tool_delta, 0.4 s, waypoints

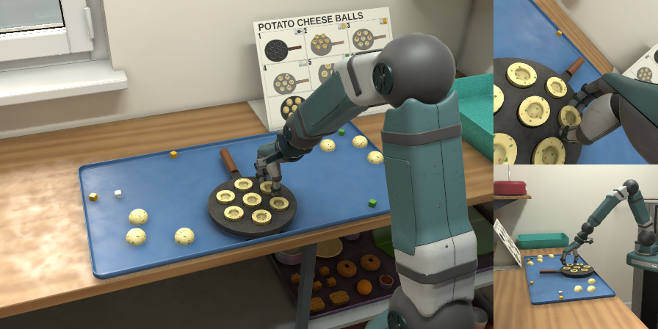R 58 730 974, 0 100 0, -37 0 93, 35, tips 15 22 125, 24 72 125, 7 72 125. Base. Camera 775, 0 57 82, 100 -1 0

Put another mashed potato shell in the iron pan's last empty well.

R500500502500500500509t500495500i500504500m500504500 B500500500
